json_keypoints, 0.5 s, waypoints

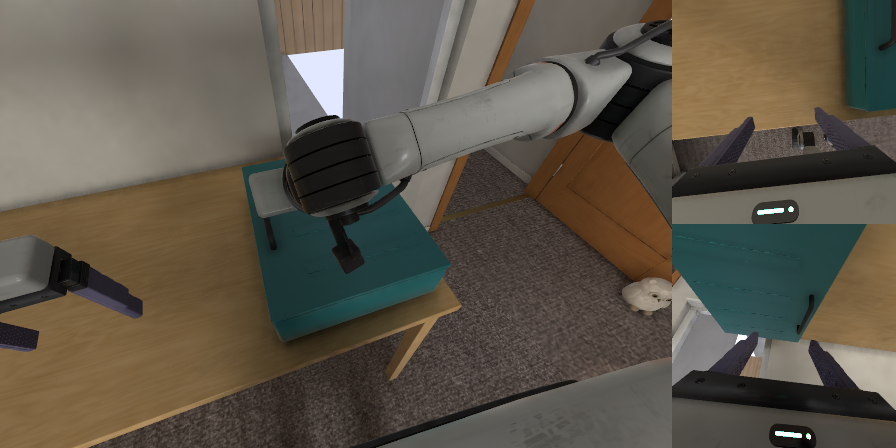R 491 -41 1022, 70 7 -71, -9 100 1, 95. L 364 270 979, 17 2 -99, 10 -99 0, 112. Base. Head -14 49. Camera 146 -19 1334, 64 -16 -75, -25 -97 0
{"right": {"points": [406.9, -49.0, 1107.2, 496.6, -97.9, 1022.0, 486.0, 16.4, 1022.6]}, "left": {"points": [343.2, 267.5, 1096.7, 370.8, 203.7, 978.6, 356.9, 335.4, 978.5]}, "base": [0.0, 0.0, 0.000], "head": [-0.250, 0.849]}

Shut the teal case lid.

{"right": {"points": [385.8, -131.7, 1147.5, 474.9, -183.2, 1061.8, 465.1, -64.9, 1062.8]}, "left": {"points": [343.2, 267.3, 1096.5, 370.7, 203.7, 978.3, 356.8, 335.4, 978.3]}, "base": [-0.4, 0.0, 0.000], "head": [-0.249, 0.849]}
